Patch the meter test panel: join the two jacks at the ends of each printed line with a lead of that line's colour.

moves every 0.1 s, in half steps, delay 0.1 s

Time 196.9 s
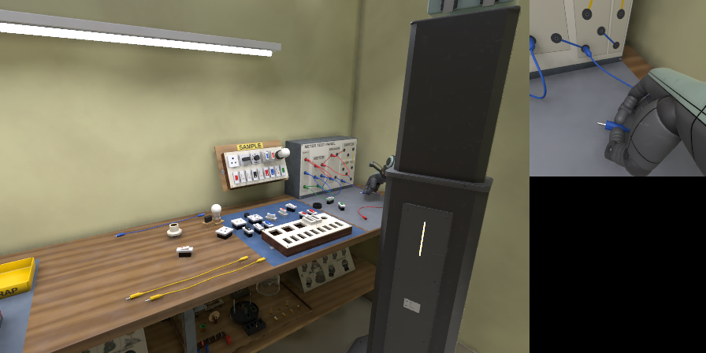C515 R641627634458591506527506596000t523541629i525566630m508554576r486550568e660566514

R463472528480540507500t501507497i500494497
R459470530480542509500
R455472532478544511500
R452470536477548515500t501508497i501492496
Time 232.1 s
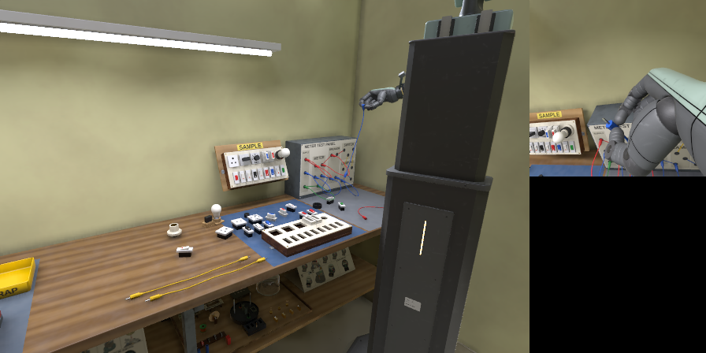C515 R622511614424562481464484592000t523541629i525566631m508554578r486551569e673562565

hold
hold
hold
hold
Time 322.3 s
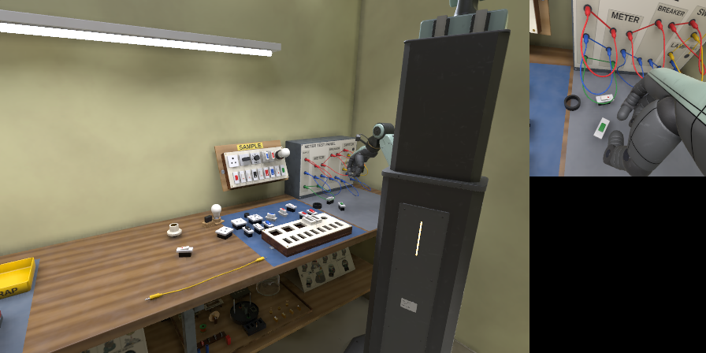C515 R605592580474595482486514598009t522536629i523577631m508552589r487548579e652591504

R461540388494450492500
R461538390494450492500
R468532403496456494500
R475526423498466494500
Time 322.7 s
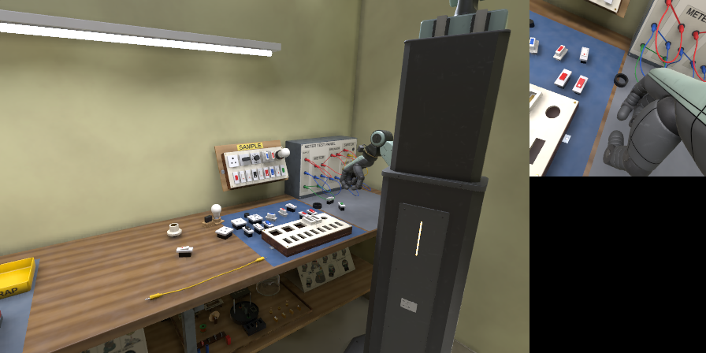C515 R597600556489596472453520586009t522536629i523577631m508552589r487548579e658591491

R484518453498480496500
R493508482498492500500
hold
hold
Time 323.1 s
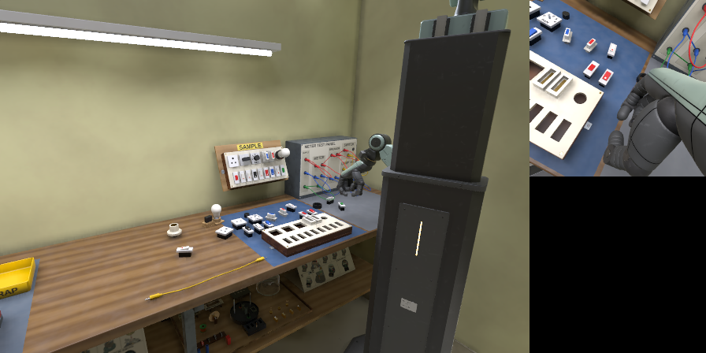C515 R594603548495596471443521579009t522536629i523577631m508552589r487548579e662591487

B499500498
B492500490
B480500477
B468501463
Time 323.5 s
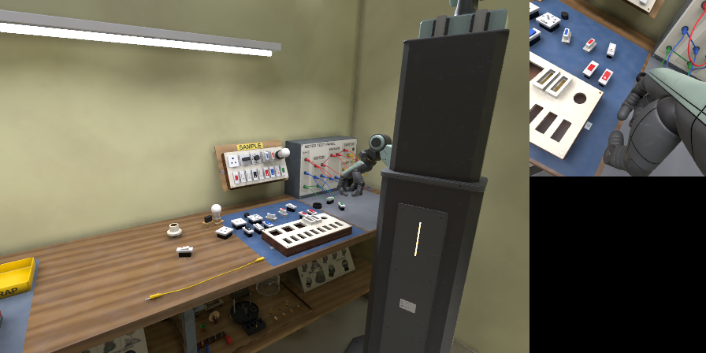C515 R594603547494595470444521580009t522536629i523577631m508552589r487548579e661591486

B459502451
B454502446
R500500500 B453502446
B456502448
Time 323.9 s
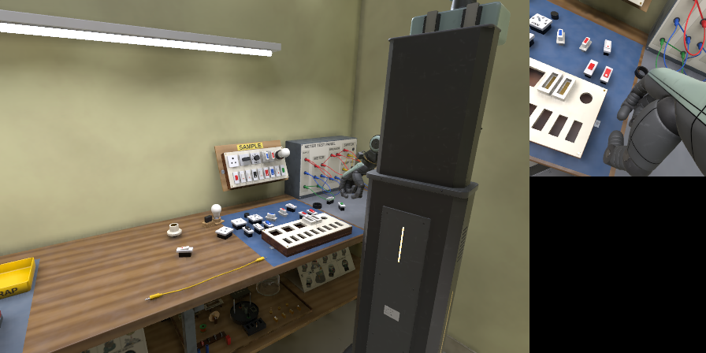C515 R592603540490595472457521588009t522536629i523577631m508552589r487548579e650591471

B462502454
B470501466
B482501481
B493500493
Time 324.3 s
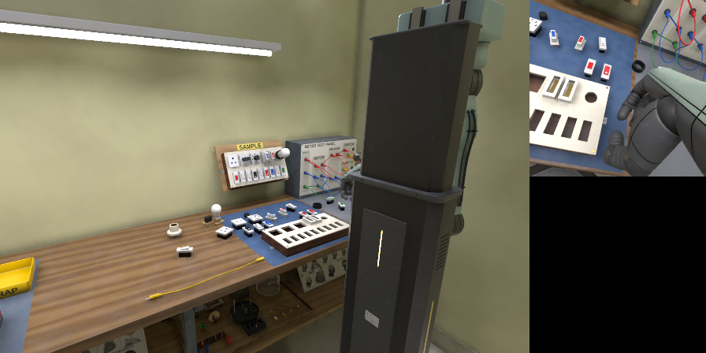C515 R589603534487596474468521592009t522536629i523577631m508552589r487548579e638591457

B496500500
R502500502 B492500501
B485500500
B479500499
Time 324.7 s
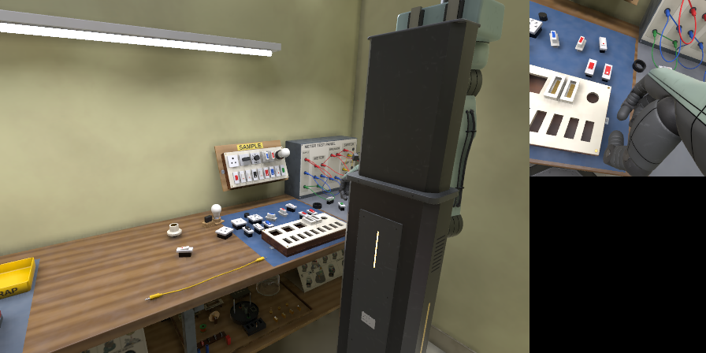C515 R588603533486595473469521593009t522536629i523577631m508552589r487548579e635591455

B474500499
B469500499
B464500499
B459500499
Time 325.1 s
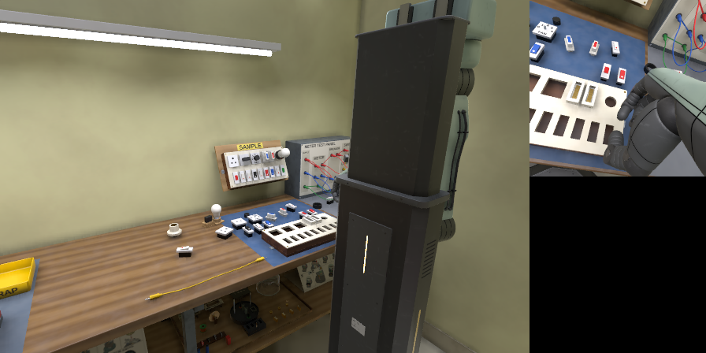C515 R578603526486595473469521593009t522536629i523577631m508552589r487548579e626591449

B455500499
B451500498
R500500500 B447501498
B444501498
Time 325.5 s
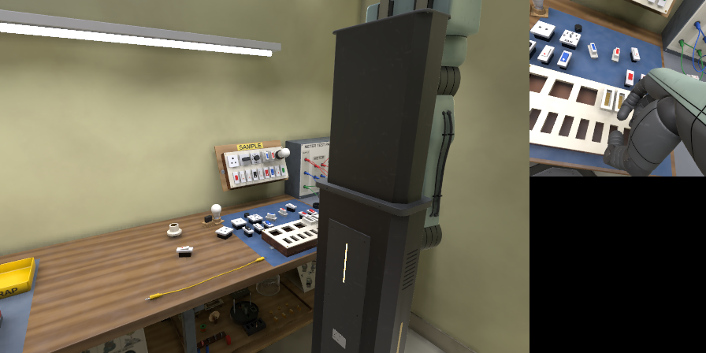C515 R559603513486595474470521593009t522536629i523577631m508552589r487548579e604591435

B441500500
B439500501
B438500499
B436500498
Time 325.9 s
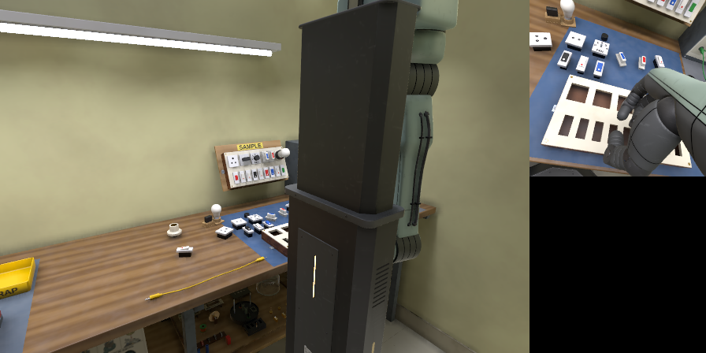C515 R539603500486595474470521593009t522536629i523577631m508552589r487548579e588591424

B435500498
B435501497
B435501497
B436500500
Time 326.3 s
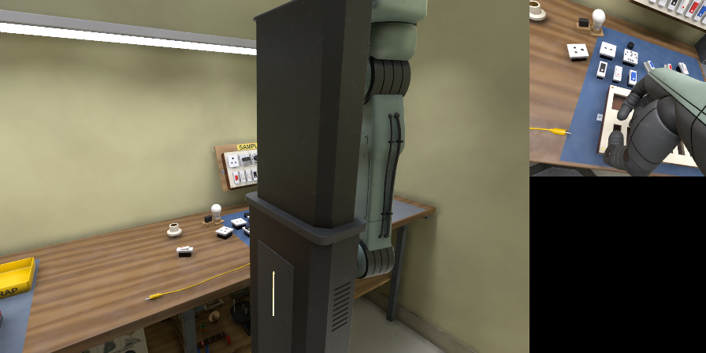C515 R516603485486595474471521593009t522536629i523577631m508552589r487548579e564591408

B437500501
B439500498
B442500498
B445500498
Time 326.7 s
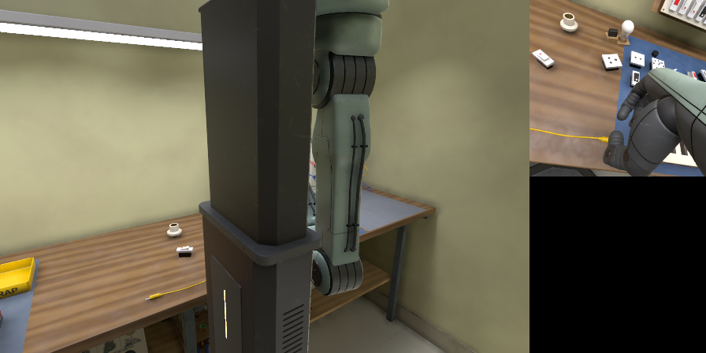C515 R493603470486595474471521593009t522536629i523577631m508552589r487548579e541591393

B447500498
B450500498
B455500499
B460500499
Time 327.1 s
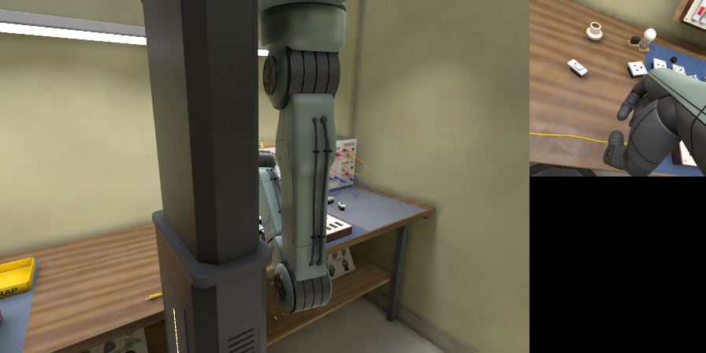C515 R474603458486595474472521593009t522536629i523577631m508552589r487548579e521591380

B464500499
B469500499
B474500499
B480500499
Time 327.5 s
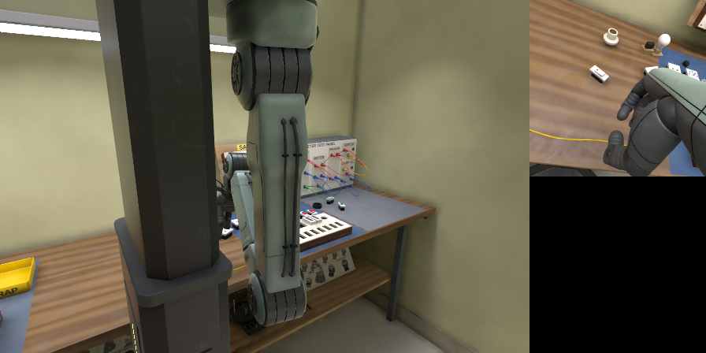C515 R462603450486595474472521594009t522536629i523577631m508552589r487548579e507591371

B485500499
B491500500
hold
hold
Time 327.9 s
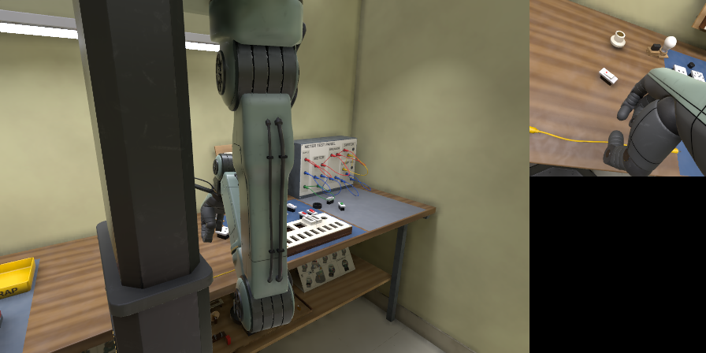C515 R457603447486595474472521594009t522536629i523577631m508552589r487548579e501591368

hold
R488494499502496504500
R472494493504490508500
R461522480509484514500
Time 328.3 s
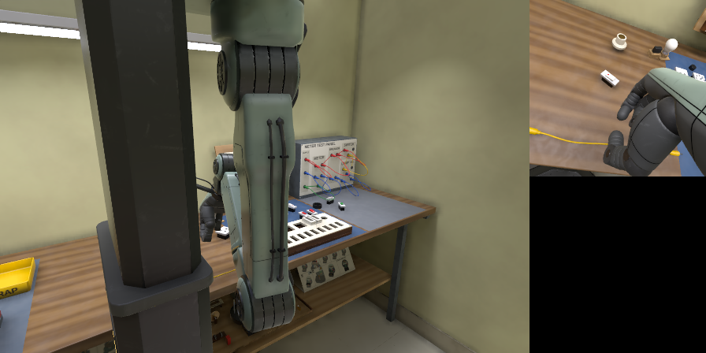C515 R455602447484595475469520593009t522536629i523577631m508552589r487548579e501591368

R455554468513480521500
R446564454515482527500
R435560439513486529500
R433558437509492526500
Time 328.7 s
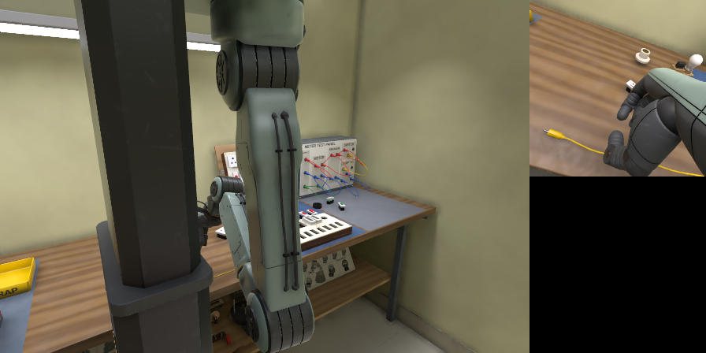C515 R441614437471594481454503589009t522536629i523577631m508552589r487548579e511587349

R446558450505496520500
R463550468503498512500
R483528485
R496508496
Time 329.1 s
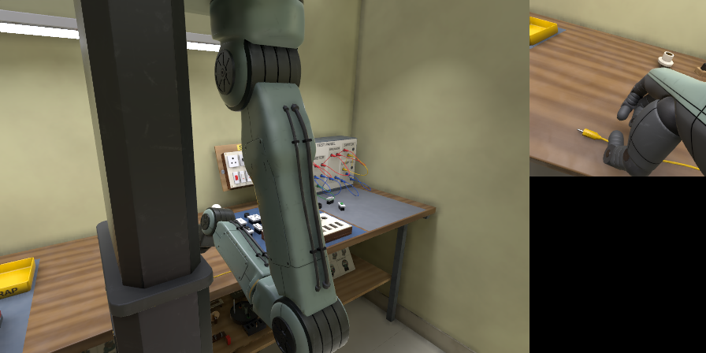C515 R432624430463591482452497587009t522536629i523577631m508552589r487548579e519584345

R500500500500500502500
hold
R500500500
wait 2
R498500500
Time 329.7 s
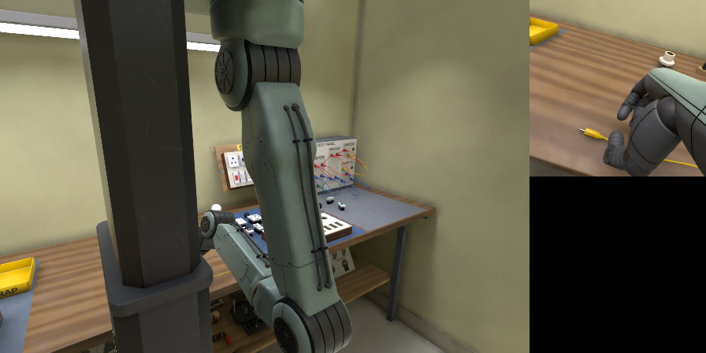C515 R432624430462591483452497587009t522536629i523577631m508552589r487548579e519584344

hold
hold
hold
R482512491
R465528482500502500500
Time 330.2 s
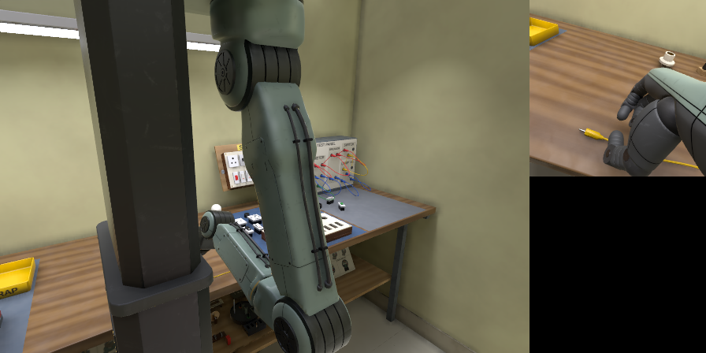C515 R432624430462591483452497587009t522536629i523577631m508552589r487548579e519584345

R467542481
R475550485
R486544491
R494532496
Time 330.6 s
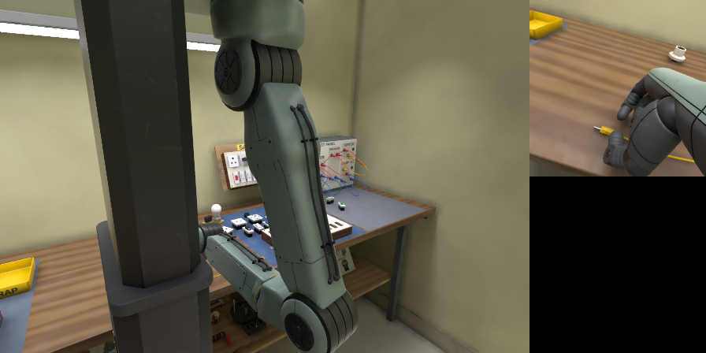C515 R425633427462591483452497588009t522536629i523577631m508552589r487548579e524584349

R498516500
hold
R500504500
Rt500502500i501496500
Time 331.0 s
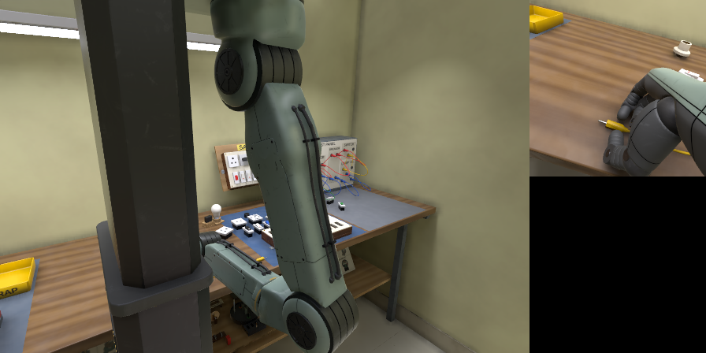C515 R424637426462591483452497588009t522536628i523577631m508552589r487548579e524584350

Rt500504500i501495500
Ri501495500
Ri500495500
Ri500495500
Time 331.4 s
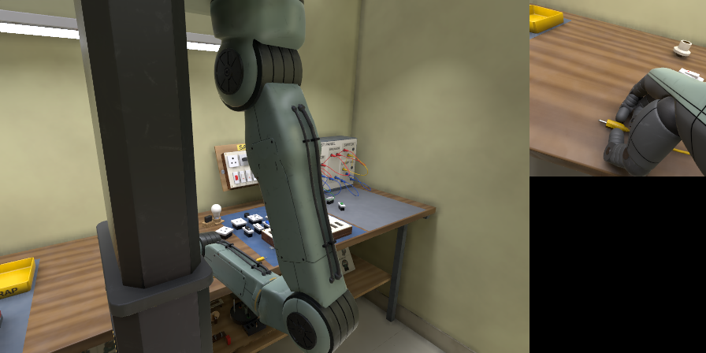C515 R424637426462591483452497588003t523539628i524572631m508552589r487548579e524584350

Rt499502501i500495500
Rt499503501i500499500
Rt500500499i501498499
Rt500503498i501496497m500500497r500500498
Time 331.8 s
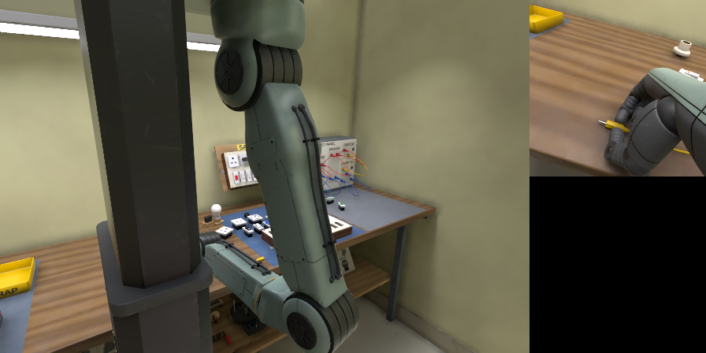C515 R424637426462591483452497588001t523540629i524568632m508552589r487548579e524584350

Rt500505497i501493496m500500496r500500496
Rt500506498m500500496
Rt500507498i501494498m500500496r500500496
Rm500500496r500500497
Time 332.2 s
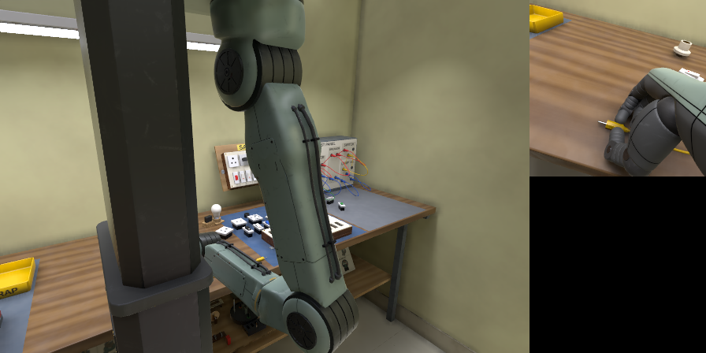C515 R424637426462591483453497588000t523541628i525566630m508552585r487548576e524584350

Rt500508498i501494498m500500496r500500497
Ri501494497m500500496r500501497
R502486502500498502500
R506458508500498504500t501507497m500500497r500501497
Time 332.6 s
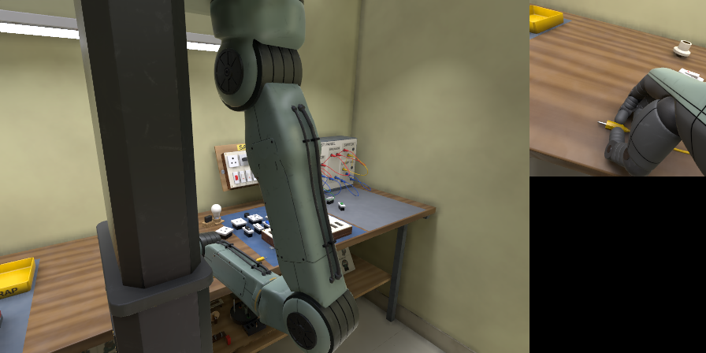C515 R424636426462591483452497588000t522541628i525566630m508552580r487549571e524584350

R515430515500496508500t501506497i501495497m500501497r500501497
R525408523502492510500t501503498i501497498
R531402527503490512500t501505498i501496498m500502498r500502498
R531404529501490514500i501495498m500501499
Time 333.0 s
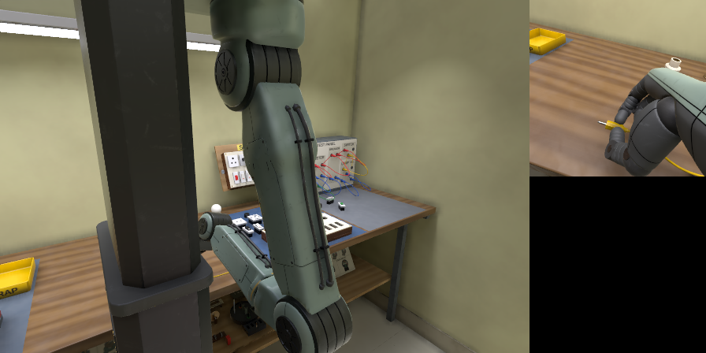C515 R428620430457588482449492586000t523541628i525566631m508553576r487550568e520584346

R531410531501490514500t501507497i501494497
R533412531501492514500
R537416530501492514500
R542416534501490514500t501508497i501493497
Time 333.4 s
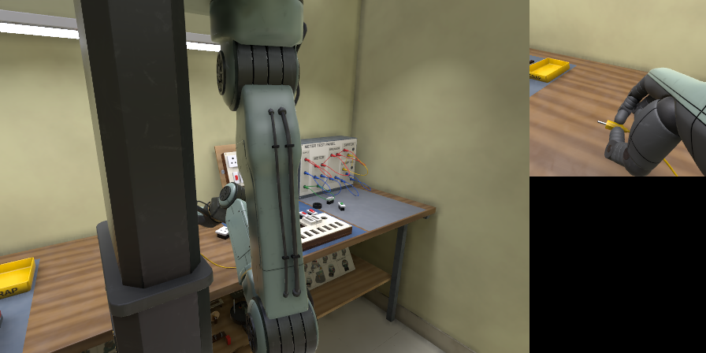C515 R435600436449584481445485582000t523542628i525566631m508554576r487552567e508586346

R546416536501490514500
R550416538499490514500
R558414544499492514500
R566414547501492514500
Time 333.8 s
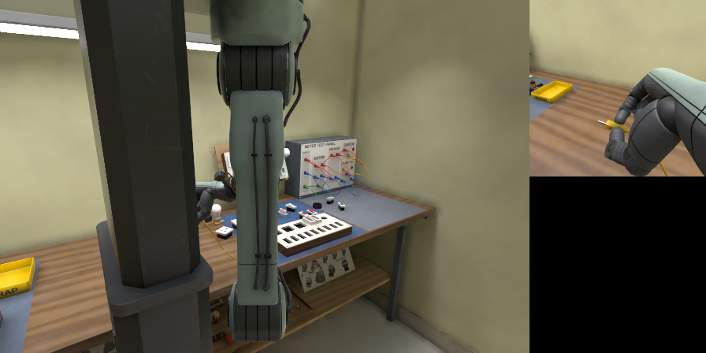C515 R446581444441578478442478578000t523542629i525566631m508554575r487552567e498590359

R574418551501492516500
R582420554501494516500
R589424558501494516500
R589428560503494514500
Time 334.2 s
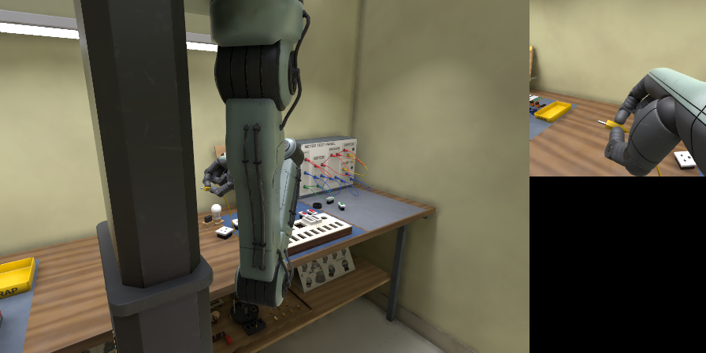C515 R465561456432570476442468575000t523542629i525566631m508554575r487552567e503591389

R585426564505494514500
R577422567507494514500
R559414569509492514500
R537404570509490512500
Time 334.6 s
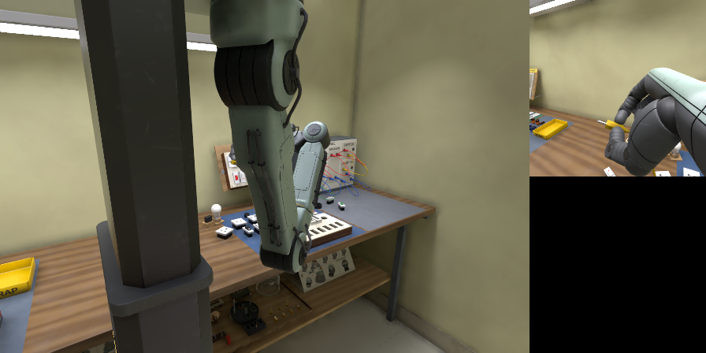C515 R480546468427564477442460571000t523542629i525566631m508554575r487552567e513586406

R509398568506490508500
R481398561502492502500
R464412548498498498500
R459434534494502494500
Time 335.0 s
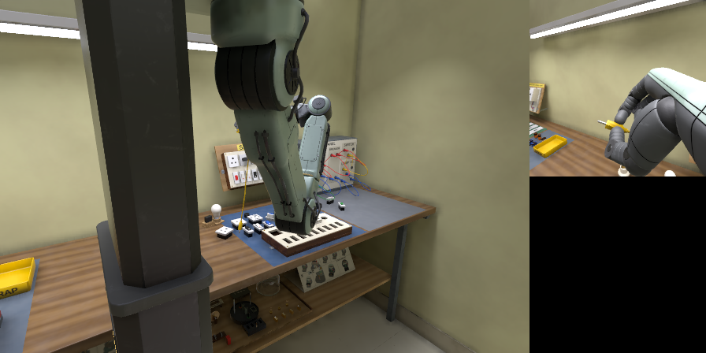C515 R480524482427562473438455565000t523542629i525566631m508554575r487552567e522573429

R471462519494504496500
R488484507
hold
Rt501506497i501495498
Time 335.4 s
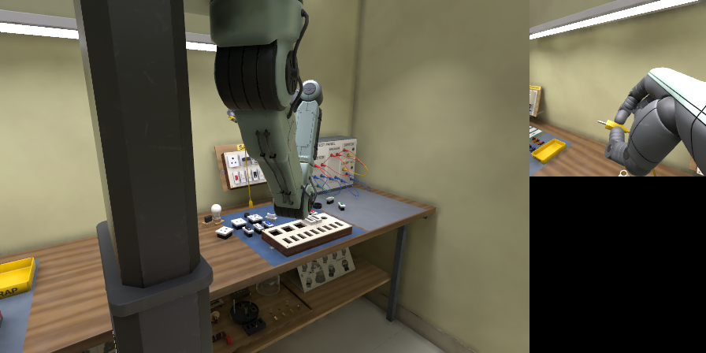C515 R475517486428563472438459567000t523542629i525566631m508554575r487552567e521567439

Rt501504498i500497499m500500501r500500501
Rm500499502r500499502
hold
Rm500500502
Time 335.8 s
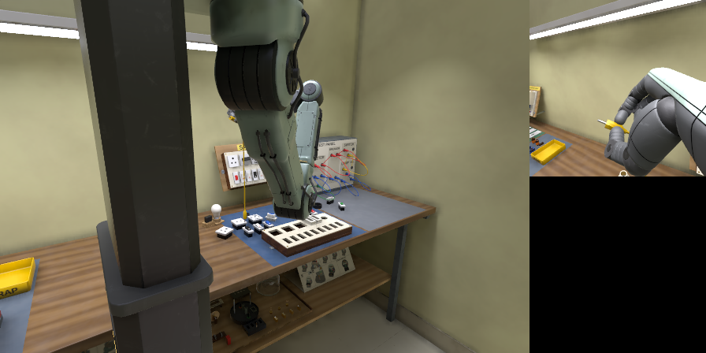C515 R476517486427563473439459567000t523542629i525566632m508553577r487551569e521567439

hold
B502500500
B507500501
B513500501
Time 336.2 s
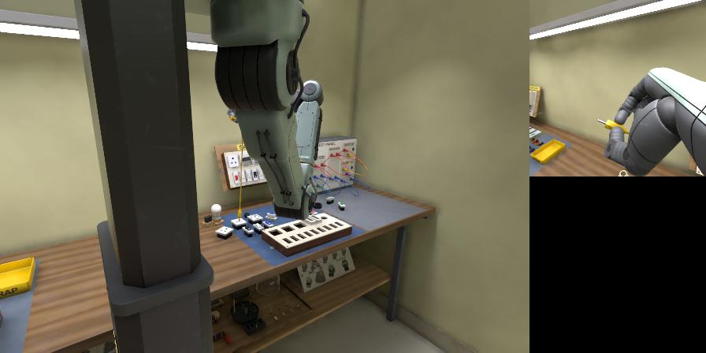C515 R476517486427563473439459567000t523542629i525566632m508554578r487551569e521567439

B519500500
B525500500
B531500500
B535500500
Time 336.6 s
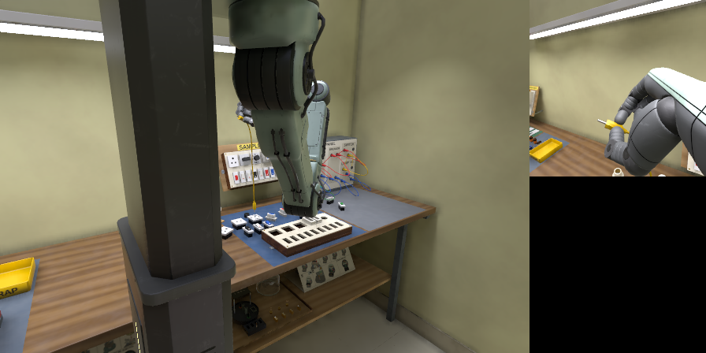C515 R484517491427563472439459567000t523542629i525566632m508554578r487551569e528567443

B540500500
B544500500
B549500500
B552500501
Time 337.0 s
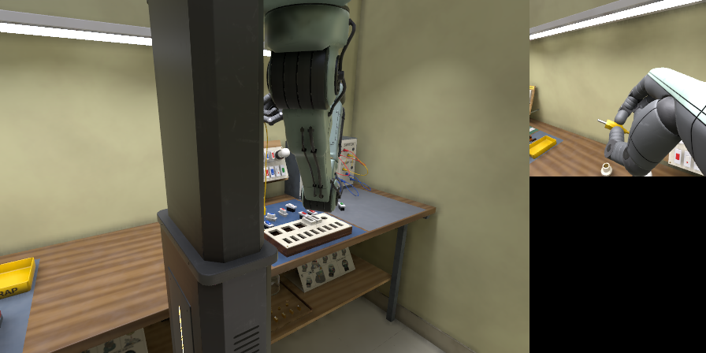C515 R499517501427563472439459567000t523542629i525566632m508554578r487551569e542567452

B556500501
B558500501
B561500500
B562500500
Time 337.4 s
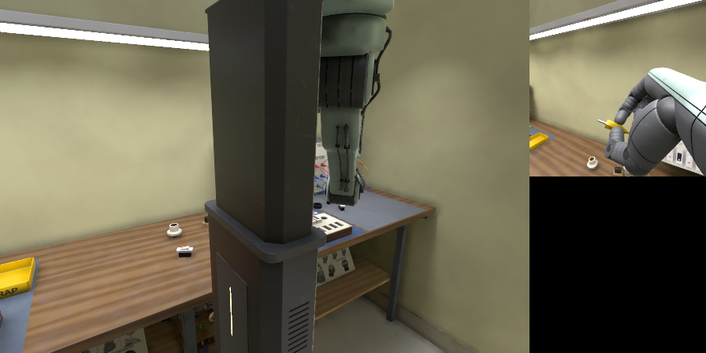C515 R523517516427563472439459567000t523542629i525566632m508554578r487551569e568567469

B564500500
B564500501
B565500501
B565500501
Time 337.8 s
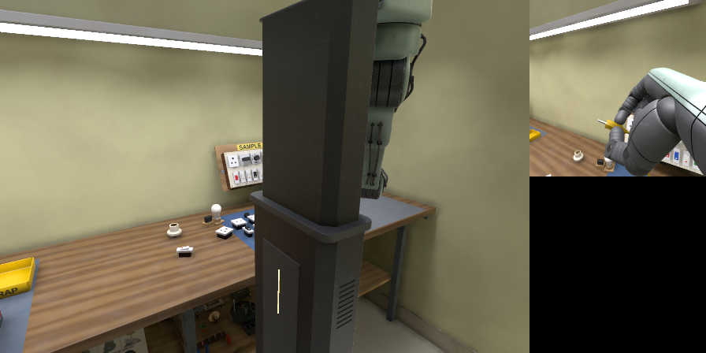C515 R547517531427563472438459567000t523542629i525566632m508554578r487551569e592567484

B564500500
B562500500
B561500501
B558500501
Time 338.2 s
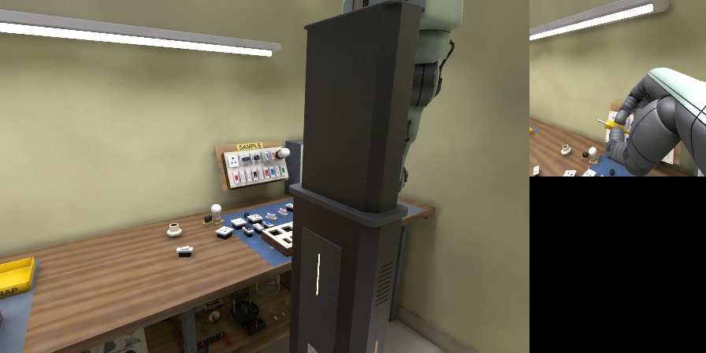C515 R570517546427563472438459567000t523542629i525566632m508554578r487551569e616567499

B556500500
B552500500
B549500501
B545500501
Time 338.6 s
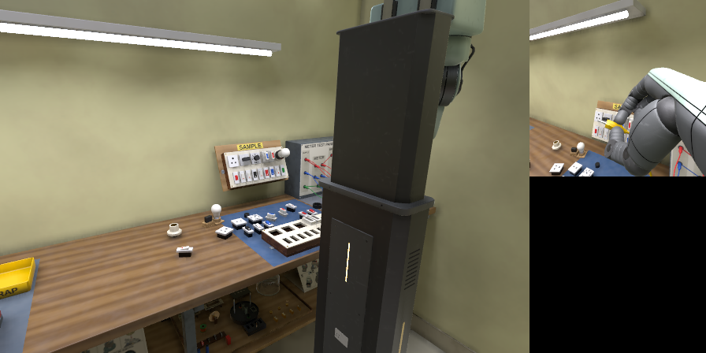C515 R588517557427563472438459567000t523542629i525566632m508554578r487551569e631567509

B540500500
B535500500
B530500500
B525500500
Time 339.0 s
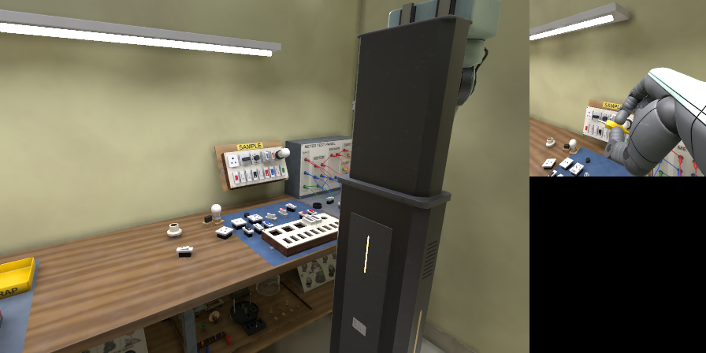C515 R602517567427563472438459567000t523542629i525566632m508554578r487551569e646567519

B520500500
B514500500
B508500500
B504500502
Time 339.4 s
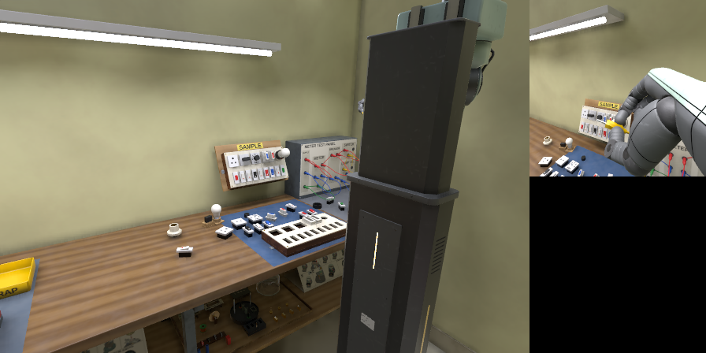C515 R609517571427563472438459567000t523542629i525566632m508554578r487551569e654567524

B509500510
B520501523
R504502504 B533501536
B543502545
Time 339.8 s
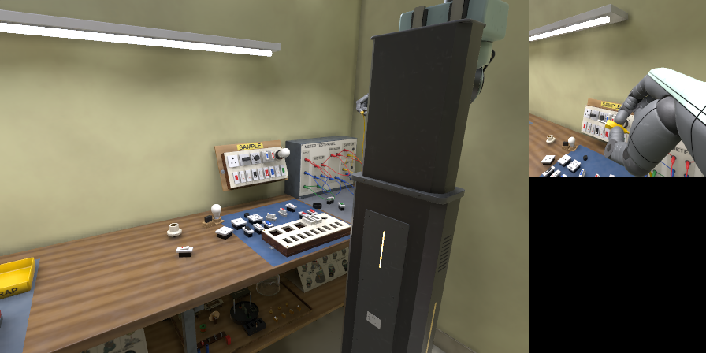C515 R607517573429563469435459564000t523542629i525566632m508554578r487551569e655567528

B549502552
R498500502 B551503555
B549503553
B544502547
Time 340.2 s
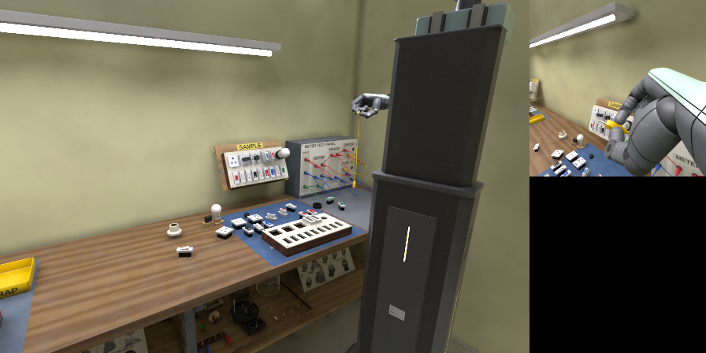C515 R604517585436563456425459551000t523542629i525566632m508554578r487551569e660567550

B536501537
R502498498 B525501526
B512501514
R498498494
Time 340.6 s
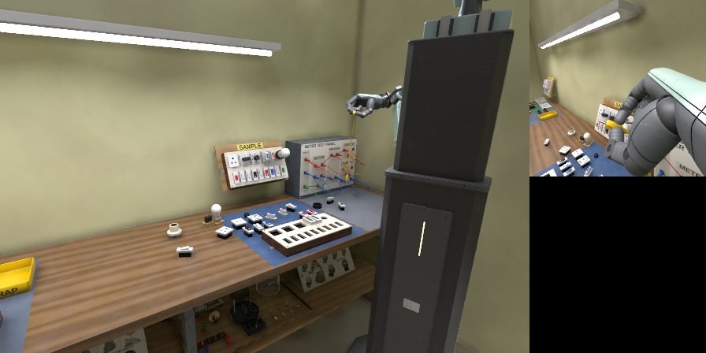C515 R603517591440563451421459545000t523542629i525566632m508554578r487551569e661567560

hold
hold
hold
hold
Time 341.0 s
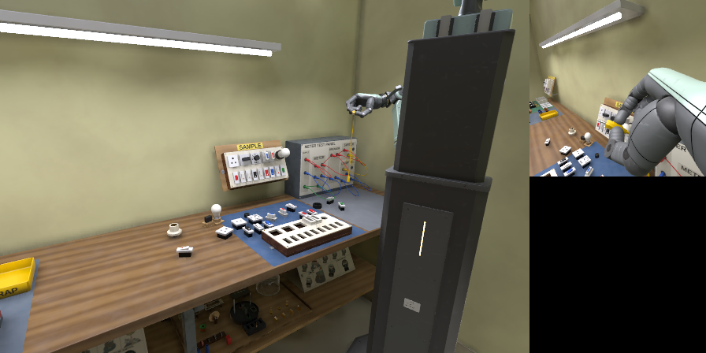C515 R603517590440563451421459545000t523542629i525566632m508554578r487551569e661567560

hold
hold
hold
hold
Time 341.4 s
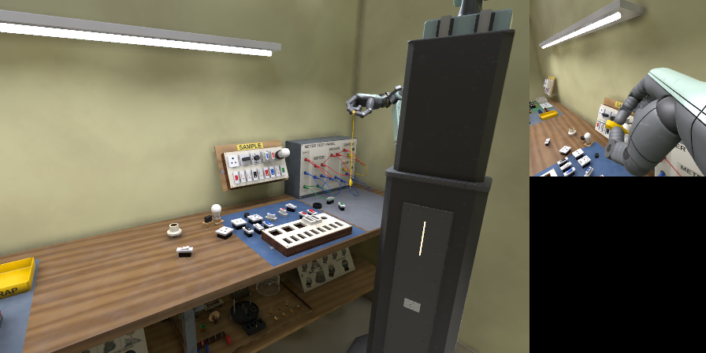C515 R603517590440563451421459545000t523542629i525566632m508554578r487551569e661567560

B500500500
hold
hold
hold
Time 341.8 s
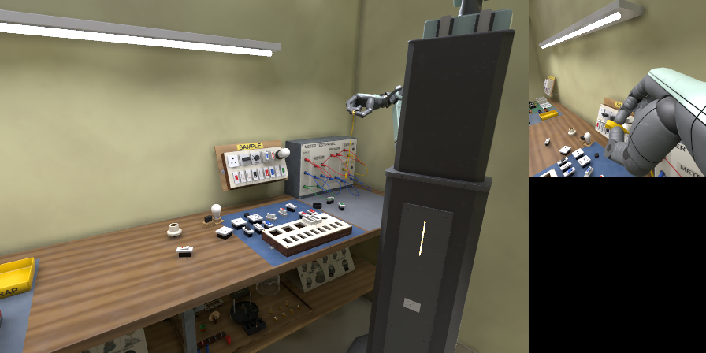C515 R603517591440563451421459545000t523542629i525566632m508554578r487551569e661567560

hold
hold
hold
hold
